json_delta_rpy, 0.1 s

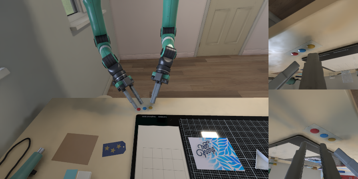R 350 23 40, 50 52 -70, -72 69 0, 26. L 328 95 37, 62 -34 -71, 48 88 0, 0. Base. Camera 758 66 473, -76 -10 -64, -6 99 -8

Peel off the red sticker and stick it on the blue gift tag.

{"right": {"position": {"x": -0.2, "y": -0.4, "z": -4.5}}, "left": {"position": {"x": 0.1, "y": 0.7, "z": -4.3}, "rotation": {"roll": 0.1, "pitch": 0.2, "yaw": 0.0}}}
